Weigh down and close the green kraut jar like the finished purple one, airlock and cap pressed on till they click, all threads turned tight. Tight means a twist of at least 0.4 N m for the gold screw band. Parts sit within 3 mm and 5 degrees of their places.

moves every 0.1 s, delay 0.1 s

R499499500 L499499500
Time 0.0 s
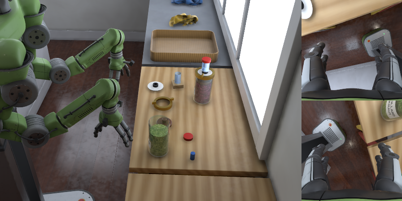C537 R460744506502600503592500460126t518426647i518574647m482574647r482426647e392708475 L460744610504600500465501407126t518574647i518426647m482426647r482574647e392709579

L499499500 B501503497
B502511489
R499500500 B505522477
B508532466
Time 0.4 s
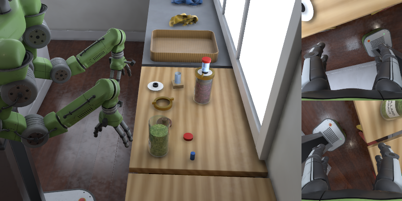C537 R460744506502600504590500457126t518426647i518574647m482574647r482426647e391708479 L463743610504600500461502408126t518574647i518426647m482426647r482574647e395709583

B510541458
B512548450
B514554444
B515556441
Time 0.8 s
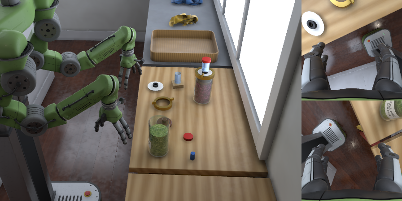C537 R459744515502600503582500442126t518426647i518574647m482574647r482426647e388708497 L481744617504600499446501416126t518574647i518426647m482426647r482574647e406709599

B516558439
B516556440
B515553444
B513549449
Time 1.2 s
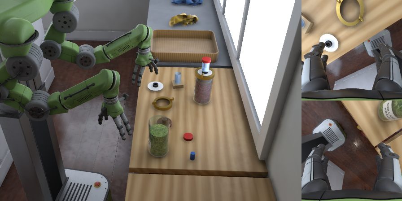C537 R461744523503600502571500430126t518426647i518574647m482574647r482426647e387708518 L498744620504600498434501425126t518574647i518426647m482426647r482574647e424709615

B510542456
B508533465
B506524475
B503514486
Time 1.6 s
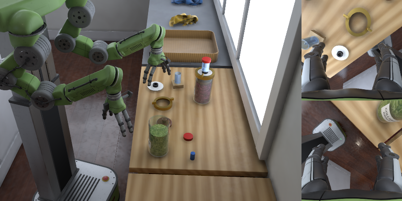C537 R463744528503600502563500422126t518426647i518574647m482574647r482426647e389708531 L511744620503600497426501433126t518574647i518426647m482426647r482574647e436708624

hold
hold
hold
hold
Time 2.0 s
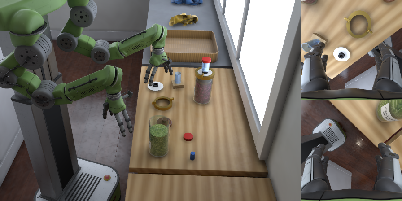C537 R462744527503600502563500422126t518426647i518574647m482574647r482426647e389708532 L511744619504600498425501434126t518574647i518426647m482426647r482574647e437708624

hold
hold
hold
hold
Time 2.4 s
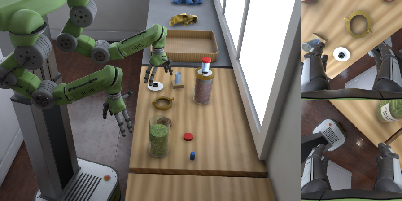C537 R463744528503600502563500422126t518426647i518574647m482574647r482426647e389708532 L512744620503600498425501434126t518574647i518426647m482426647r482574647e437709624

hold
L500501488498500498500t500498500i500502500m500502500r500498500
L502504476496500496500t500492500i500508500m500508500r500492500
L503506465493500494500t500488500i500512500m500512500r500488500
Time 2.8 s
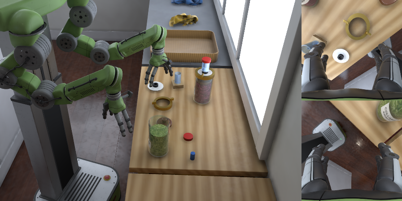C537 R463744527503600502563500422126t518426647i518574647m482574647r482426647e389708532 L512745613508600494425501433121t518568647i518432647m482432647r482568647e436710624

L504507457491499492500t500489500i500511500m500511500r500489500
L505508453490499492500t500492500i500511500m500511500r500489500
L505509451490500491500t500494500i500511500m500511500r500489500
L504509450490500491500t500495500i500511500m500511500r500489500
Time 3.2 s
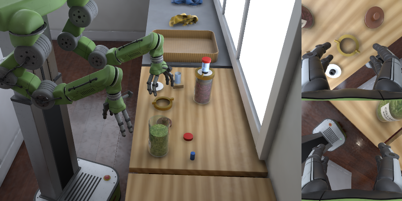C537 R463744527503600502563500422126t518426647i518574647m482574647r482426647e389708532 L515749594518597482426501433098t518558647i518444647m482444647r482556647e434716622

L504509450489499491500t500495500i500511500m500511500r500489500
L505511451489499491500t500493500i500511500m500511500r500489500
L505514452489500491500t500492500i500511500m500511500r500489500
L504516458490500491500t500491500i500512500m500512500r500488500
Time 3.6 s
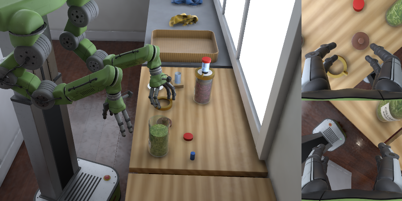C537 R463744527503600502563500422126t518426647i518574647m482574647r482426647e389708532 L518754572530590468427500432077t518550647i518457647m482457647r482543647e432722620

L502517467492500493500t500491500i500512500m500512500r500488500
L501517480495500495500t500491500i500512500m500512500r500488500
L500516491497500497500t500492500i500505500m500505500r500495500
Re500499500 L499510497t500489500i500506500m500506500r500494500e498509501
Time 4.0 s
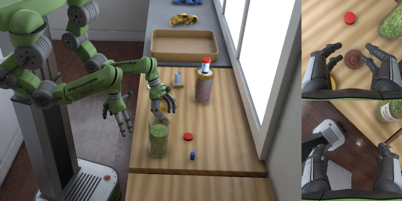C537 R463744527503600502563500422126t518426647i518574647m482574647r482426647e389708532 L519762562536585462427500432051t518538647i518470647m482470647r482530647e430725620

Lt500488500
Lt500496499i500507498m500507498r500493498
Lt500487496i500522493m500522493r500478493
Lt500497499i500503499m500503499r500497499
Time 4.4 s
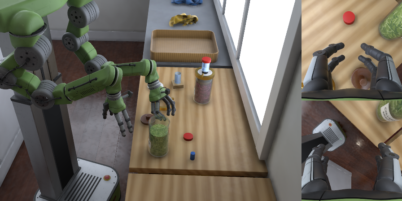C537 R463744527503600502563500422126t518426647i518574647m482574647r482426647e389708532 L519762562537585461427500432032t518528646i518479645m482479645r482521645e430727620

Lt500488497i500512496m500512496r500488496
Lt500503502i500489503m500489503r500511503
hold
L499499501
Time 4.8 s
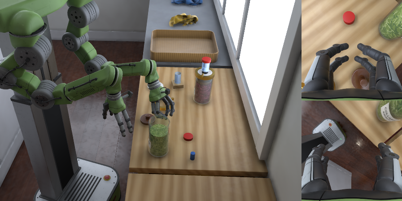C537 R463744527503600502563500422126t518426647i518574647m482574647r482426647e389708532 L519762562537585461427500432029t518524646i518479645m482479645r482521645e430727620

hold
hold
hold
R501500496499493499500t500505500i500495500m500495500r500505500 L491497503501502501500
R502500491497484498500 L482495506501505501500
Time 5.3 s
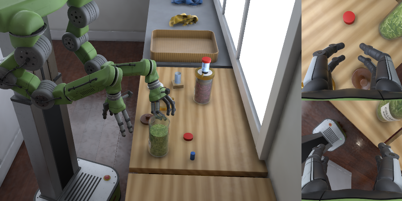C537 R463744527503600502564500423126t518426647i518573647m482573647r482426647e389708532 L519762562536585461427500432035t518526647i518475646m482475646r482525646e429727621

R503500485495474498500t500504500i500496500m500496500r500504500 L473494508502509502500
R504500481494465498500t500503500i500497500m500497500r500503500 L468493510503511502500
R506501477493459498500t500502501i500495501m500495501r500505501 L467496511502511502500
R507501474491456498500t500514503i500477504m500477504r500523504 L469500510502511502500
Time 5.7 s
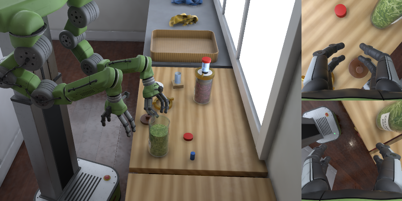C537 R465744520506600497591493458118t518433647i518567647m482567647r482433647e389707532 L507759566529587460418501442035t518526647i518475646m482475646r482525646e421726625

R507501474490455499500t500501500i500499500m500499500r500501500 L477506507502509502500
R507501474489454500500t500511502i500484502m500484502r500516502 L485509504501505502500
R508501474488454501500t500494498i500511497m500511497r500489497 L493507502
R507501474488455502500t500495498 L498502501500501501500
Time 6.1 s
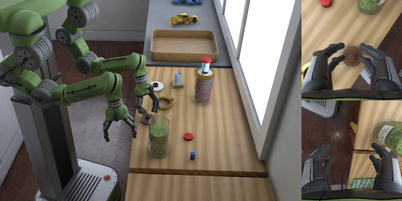C537 R469745506513598487593493535097t518441649i518554650m482554650r482446650e390707531 L498762568523588459413500451035t518526647i518475646m482475646r482525646e417726627

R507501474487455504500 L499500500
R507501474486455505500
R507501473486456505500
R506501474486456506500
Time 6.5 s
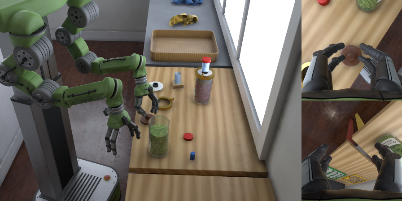C537 R473746496517596480557507582115t518434647i518566647m482566647r482434647e391706531 L498762568522588459413499452035t518526647i518475646m482475646r482525646e417726627

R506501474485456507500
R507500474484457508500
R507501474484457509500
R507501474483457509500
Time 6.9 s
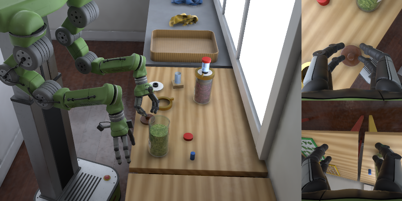C537 R476746484522593472493531595116t518434647i518566647m482566647r482434647e393706530 L498762568522588459413499452035t518526647i518475646m482475646r482525646e417726627

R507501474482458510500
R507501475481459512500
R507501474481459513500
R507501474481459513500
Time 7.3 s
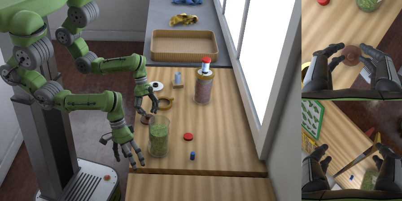C537 R480747472527589463434545560116t518434647i518566647m482566647r482434647e395706528 L498762568522588459413499452035t518526647i518475646m482475646r482525646e417726627

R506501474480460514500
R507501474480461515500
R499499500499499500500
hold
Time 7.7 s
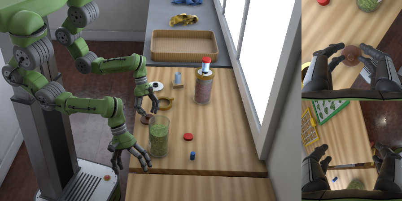C537 R482747466530586460415543529116t518434647i518566647m482566647r482434647e396706527 L498762568522588459413499452035t518526647i518475646m482475646r482525646e417726627

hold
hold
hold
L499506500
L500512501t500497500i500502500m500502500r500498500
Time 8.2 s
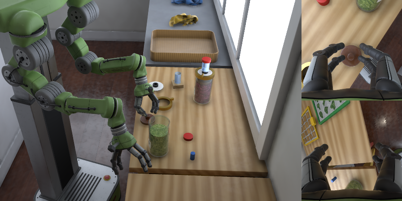C537 R482748466530586460414543528116t518434647i518566647m482566647r482434647e396706527 L498762568522588459413499452035t518526647i518475646m482475646r482525646e417726627

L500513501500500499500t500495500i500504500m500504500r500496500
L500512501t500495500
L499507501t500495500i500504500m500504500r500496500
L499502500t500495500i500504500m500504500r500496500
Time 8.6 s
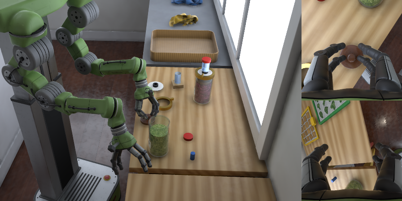C537 R482748466530586460414543528116t518434647i518566647m482566647r482434647e396706527 L498768568523588459413500452026t518520647i518478646m482478646r482522646e416727627

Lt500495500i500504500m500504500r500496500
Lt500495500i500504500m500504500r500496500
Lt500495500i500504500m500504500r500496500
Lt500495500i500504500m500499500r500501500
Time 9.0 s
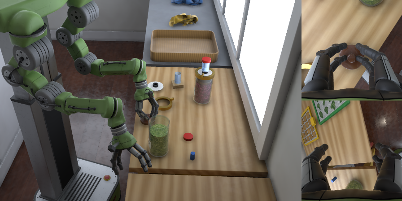C537 R482748466530586460414543528116t518434647i518566647m482566647r482434647e396706527 L498768568523588459413500452016t518515647i518482646m482481646r482518646e416727627

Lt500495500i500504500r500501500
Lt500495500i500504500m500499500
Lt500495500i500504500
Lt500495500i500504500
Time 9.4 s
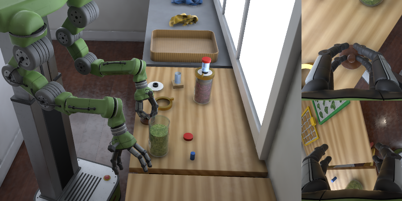C537 R482748466530586460414543528116t518434647i518566647m482566647r482434647e396706527 L498768568523588459413500452005t518509647i518487646m482480646r482519646e416727627

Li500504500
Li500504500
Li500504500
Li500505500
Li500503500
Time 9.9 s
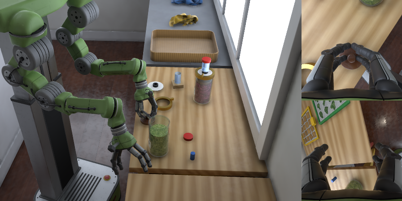C537 R482748466530586460414543528116t518434647i518566647m482566647r482434647e396706527 L498768568523588459413500452000t518505647i518492647m482480647r482519646e416727627

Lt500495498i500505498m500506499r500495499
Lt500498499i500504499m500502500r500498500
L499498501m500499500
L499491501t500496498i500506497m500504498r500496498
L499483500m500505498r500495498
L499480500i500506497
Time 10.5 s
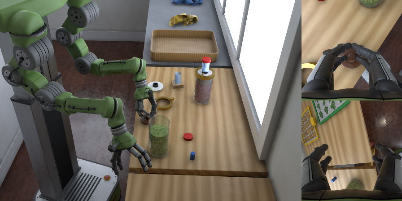C537 R482748466530586460414543528116t518434647i518566647m482566647r482434647e396706527 L498764568523588459413500451000t518505647i518493647m482485645r482515645e416726627

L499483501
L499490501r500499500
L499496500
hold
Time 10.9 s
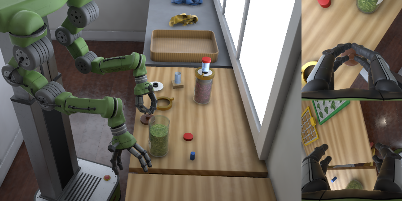C537 R482748466530586460414543528116t518434647i518566647m482566647r482434647e396706527 L498760568523588459413500451000t518505647i518493647m482486645r482514645e417725627

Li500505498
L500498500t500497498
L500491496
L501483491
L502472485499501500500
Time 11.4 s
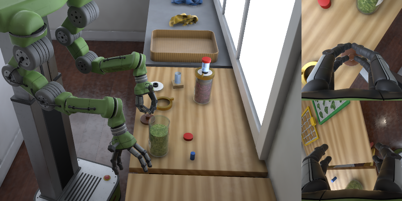C537 R482748466530586460414543528116t518434647i518566647m482566647r482434647e396706527 L499757566523588459413500452000t518505646i518493647m482486645r482514645e419724626

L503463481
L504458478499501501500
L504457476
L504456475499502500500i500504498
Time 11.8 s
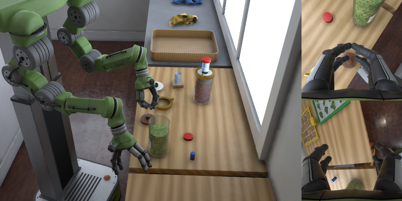C537 R482748466530586460414543528116t518434647i518566647m482566647r482434647e396706527 L500742558522588457412499453000t518505646i518493647m482486645r482514645e428718620

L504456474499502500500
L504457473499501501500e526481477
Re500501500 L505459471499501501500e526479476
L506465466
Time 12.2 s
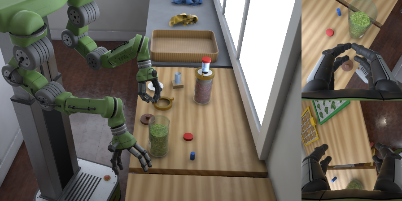C537 R482748466530586460414543528116t518434647i518566647m482566647r482434647e396706527 L503722545520588456411498455000t518505646i518493646m482486645r482514645e439709611

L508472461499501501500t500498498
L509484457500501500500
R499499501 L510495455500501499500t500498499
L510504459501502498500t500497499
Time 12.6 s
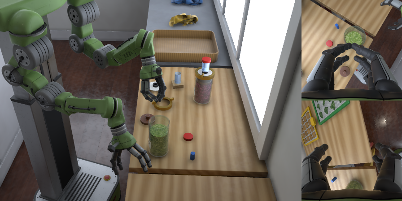C537 R482748466530586460414543528116t518434647i518566647m482566647r482434647e396706527 L506715529519588457410497456000t518506646i518493646m482486645r482514645e448701599

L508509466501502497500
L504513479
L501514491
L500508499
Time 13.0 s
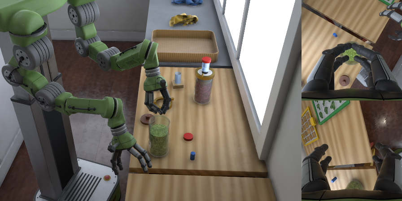C537 R482748466530586460414543529116t518434647i518566647m482566647r482434647e396706528 L510721516520589458409500457000t518506646i518493646m482486645r482514645e451701592

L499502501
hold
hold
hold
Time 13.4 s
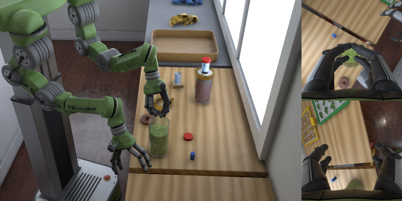C537 R482748466530586460414543529116t518434647i518566647m482566647r482434647e396706528 L510721516520588457409500458000t518506646i518493646m482486645r482514645e451702593

hold
Li500503499
Lt500498499
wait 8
Lt500497499
hold
hold
L497499512500499500500t500498499
